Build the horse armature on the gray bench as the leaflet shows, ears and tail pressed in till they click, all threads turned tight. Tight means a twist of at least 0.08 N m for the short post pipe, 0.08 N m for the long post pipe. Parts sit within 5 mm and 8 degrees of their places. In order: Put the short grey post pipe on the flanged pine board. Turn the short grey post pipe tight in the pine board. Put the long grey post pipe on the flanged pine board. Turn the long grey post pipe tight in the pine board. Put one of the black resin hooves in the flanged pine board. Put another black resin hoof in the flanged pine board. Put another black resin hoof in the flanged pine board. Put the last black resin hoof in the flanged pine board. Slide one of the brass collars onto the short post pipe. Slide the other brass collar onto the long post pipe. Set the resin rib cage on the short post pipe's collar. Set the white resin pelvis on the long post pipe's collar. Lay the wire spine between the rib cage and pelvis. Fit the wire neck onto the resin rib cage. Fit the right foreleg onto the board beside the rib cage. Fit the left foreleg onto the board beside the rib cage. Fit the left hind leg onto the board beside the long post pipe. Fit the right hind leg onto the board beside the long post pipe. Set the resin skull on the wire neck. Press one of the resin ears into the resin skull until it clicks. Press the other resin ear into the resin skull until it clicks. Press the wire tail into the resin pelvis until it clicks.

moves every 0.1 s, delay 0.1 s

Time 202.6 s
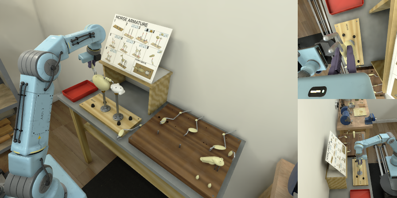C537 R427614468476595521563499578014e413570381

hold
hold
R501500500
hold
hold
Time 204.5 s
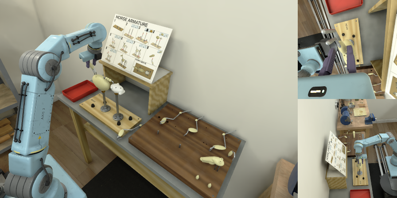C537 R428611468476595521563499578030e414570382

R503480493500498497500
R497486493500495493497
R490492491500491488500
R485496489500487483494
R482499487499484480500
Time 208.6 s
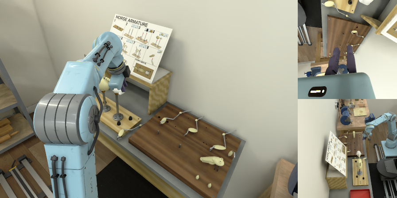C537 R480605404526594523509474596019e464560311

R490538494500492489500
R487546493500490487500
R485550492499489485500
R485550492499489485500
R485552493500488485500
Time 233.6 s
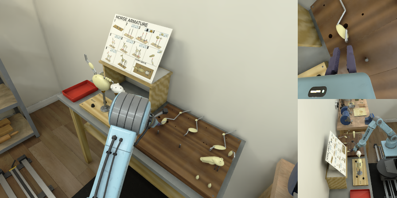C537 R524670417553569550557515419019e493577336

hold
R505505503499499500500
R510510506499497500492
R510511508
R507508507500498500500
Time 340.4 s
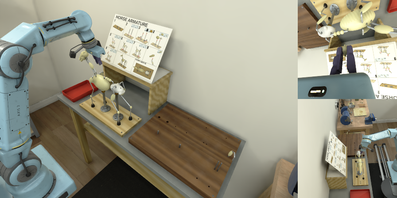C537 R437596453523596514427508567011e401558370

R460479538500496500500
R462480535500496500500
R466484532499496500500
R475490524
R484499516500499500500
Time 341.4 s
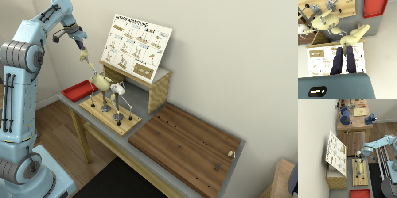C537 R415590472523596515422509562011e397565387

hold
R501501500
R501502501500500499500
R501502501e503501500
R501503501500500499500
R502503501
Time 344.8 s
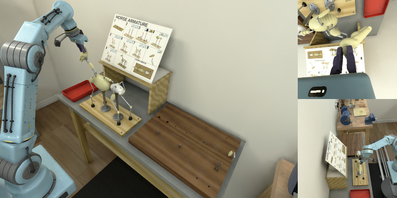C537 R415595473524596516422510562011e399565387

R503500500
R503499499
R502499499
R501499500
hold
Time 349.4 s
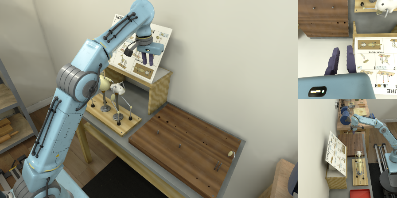C537 R506583418513599509412507547020e460570354

B500443500
B500451500
B500460500
B501470500
B501480500
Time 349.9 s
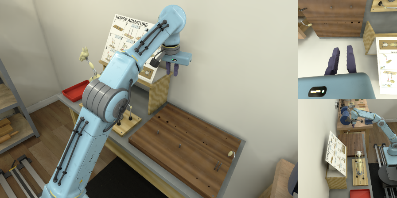C537 R527583402512599509412507547020e478570340

B500490500
hold
hold
hold
hold
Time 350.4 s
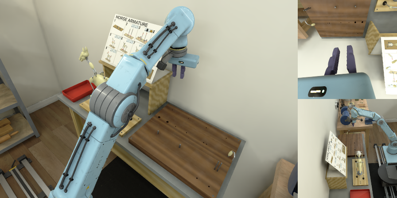C537 R531583399513599509412507547020e482570337

hold
R506506496
R514513492500499501500
R525522486499498501500
R533530482498497502500
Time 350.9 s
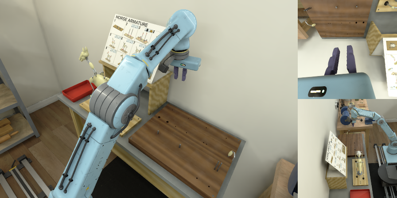C537 R535586397512599509412506546020e484570334

R538534478499497502500
R541537477499497502500
R540537476498497502500
R541538476498497502500
R540537476499497501500
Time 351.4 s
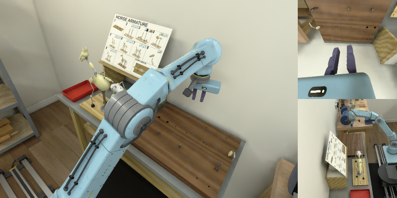C537 R557606386507600505409504540020e496574330

R541538476499497501500
R541538476498497502500
R541538476498497502500
R541538476499497501500
R540537477499496501500
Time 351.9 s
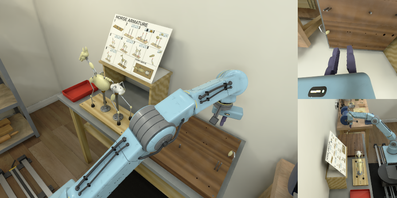C537 R580627374503600503406502535020e512587328

R540537477498496502500
R538537478498497502500
R531533483499498501500
R523530486499498500500
R513526492
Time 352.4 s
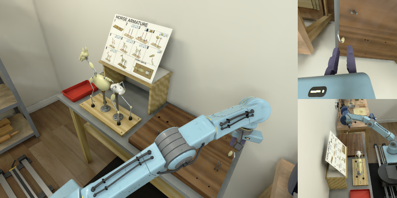C537 R598644364500600500404500529020e526604328

R506521497
R502512500
hold
hold
hold
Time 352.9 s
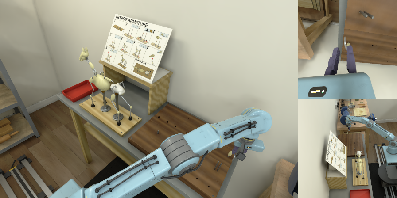C537 R602653362500600500404500528020e529609328

R500506499501500500496
R500512499501500500491
R501513498
R502511499
R502506500
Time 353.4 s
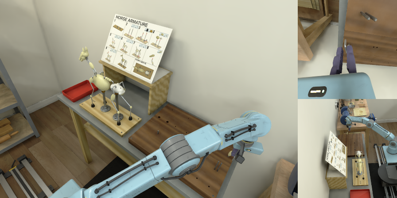C537 R602658362500600501404500528011e529608326

hold
hold
R500500500500500500489
hold
hold
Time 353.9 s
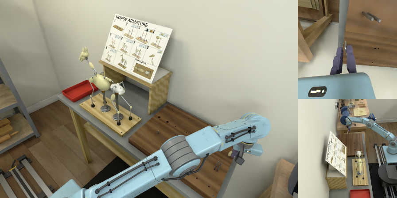C537 R603659362500600501404500528005e529609326

hold
hold
hold
R500491500
R500482500
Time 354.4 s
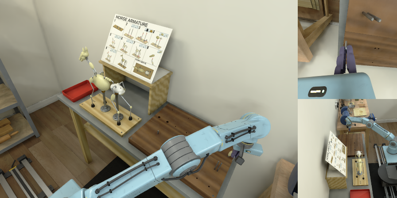C537 R603659362500600501404500528004e529609327

R500474500
R500473500
R497476501500501500500
R493481504500503500500
R485486509500507500500
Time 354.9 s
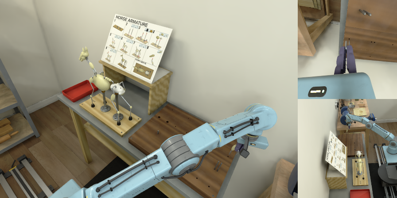C537 R602645362501600501404500530004e529609329

R476490514500510500500
R464488521500515500500
R456487526500519500500e467457500
R451486529500521500500
R451486528500522501500
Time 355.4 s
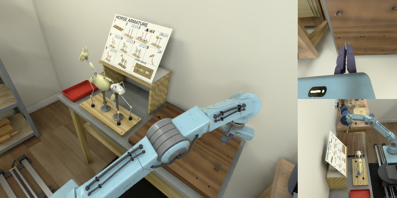C537 R584639372501600501416501554004e513587328

R451487529500522501500
R451487529500521501500
R450486529500521500500
R450487530500522500500
R450487530500522501500
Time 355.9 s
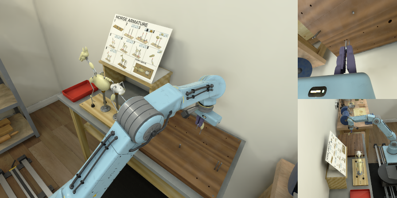C537 R556632386502600501444501583004e493574332

R450487529500522501500
R450487529500522500500
R450487530500521500500
R451487529500521501500
R451487529500521501500
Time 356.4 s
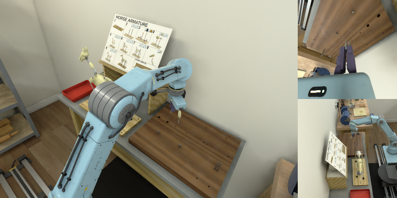C537 R531625400502600500478500598004e480569336

R451487529501521500500
R451487530501522500500
R450487529500522500500
R451487529500521501500
R451487529501521501500
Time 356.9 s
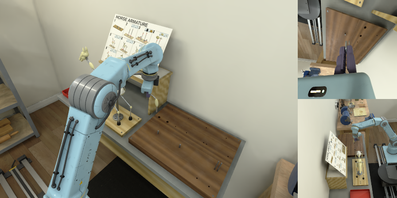C537 R503618414503600500520499598004e467567341

R451487529501521500500
R455488527500520500500e486506517
R461491524500517501500e489508517
R471496517500513501500
R479502512500509500500
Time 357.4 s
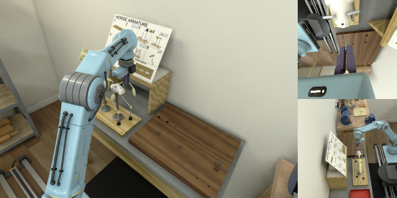C537 R476611429502600500556499583004e457571351

R489508507501505500500
R495513503
R499509500
R500503500500500500500
hold
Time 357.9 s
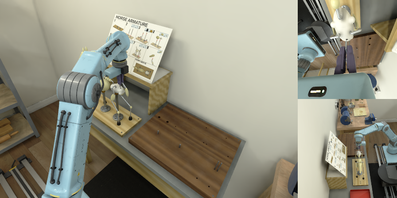C537 R471615431502600501562498579004e455571352

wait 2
R501502500499500501500
R501504501498500501500
R502505501498500501500
R501505500
R500505500
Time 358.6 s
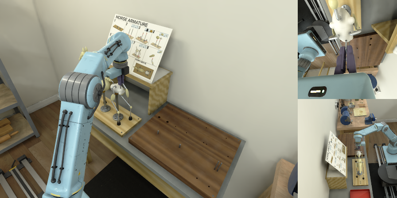C537 R472617432501600498562501579004e456572353

R499505500
R500505500
R500505500
R500505500
R500505500
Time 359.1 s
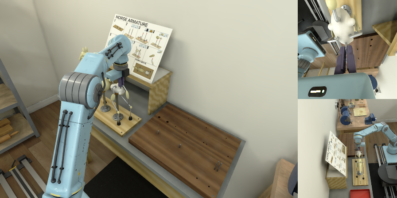C537 R472620432501600498562501579004e456572353

R500505500
R500505500
R500500500
hold
hold
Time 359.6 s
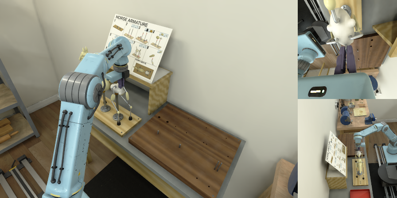C537 R472621432501600499562501579004e456572353

hold
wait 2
R500502500
R500505500
R499507500
R499508501
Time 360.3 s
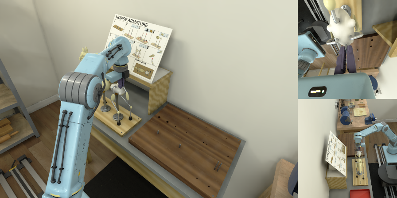C537 R472621431501600499562500579004e456572353

R499509501
R499510502
R499511502
R499512502
hold
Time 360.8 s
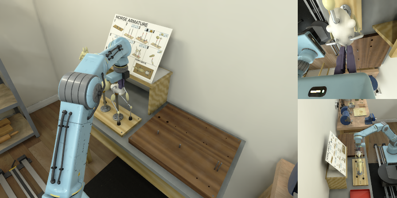C537 R472622431501600499562500579004e456572353

hold
R498507502
R498504502
R498502502
R499500502500500501500
R499499502
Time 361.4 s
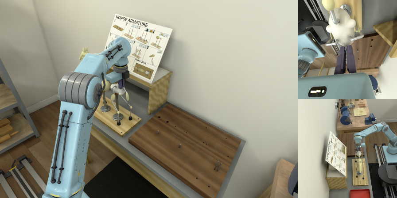C537 R472622431501600498562501579004e456572353

R499498501
hold
hold
hold
R500499500500500500510
hold
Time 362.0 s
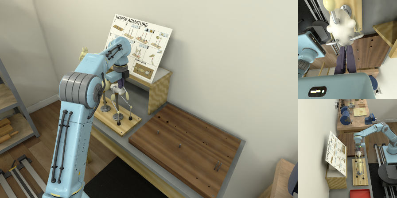C537 R472622432501600498562501579004e456572353

R500500500
hold
R501497500
R502490501
R501483502501500500506
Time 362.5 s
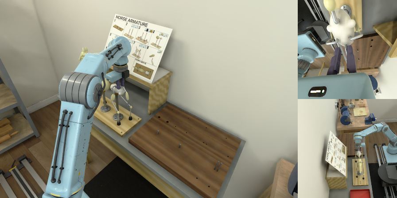C537 R472620432501600498562501579016e456572354

R500478504
R497479508500500500513
R493487516
R490497521500500500518
R490504521
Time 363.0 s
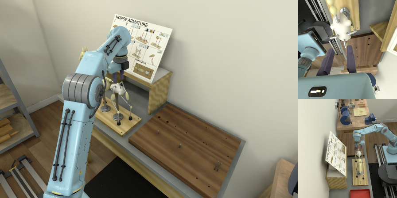C537 R471611436501600499562501578035e456576358

R492509516501500500511
R495515510
R498514503
R500507501
hold
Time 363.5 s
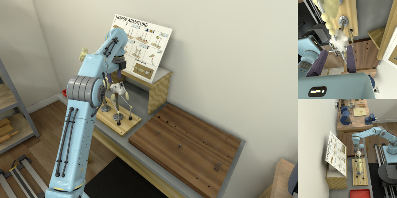C537 R467616443501600500562500578052e455581364

R500500500
hold
R500503500
R500507500
R500510500
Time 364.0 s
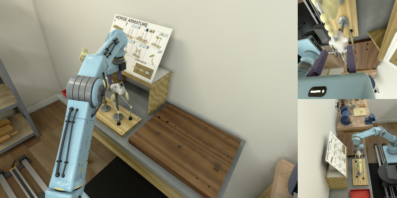C537 R467618443501600500562500579052e455580364

R500510500
R501508499
R502504498
R503501497
R504500497
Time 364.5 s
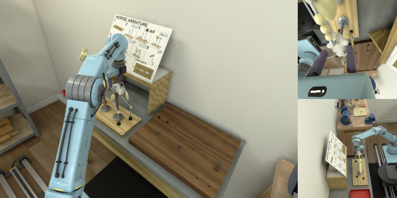C537 R467621442501600500562500579052e455580363

R503501498
hold
R500500500
hold
hold
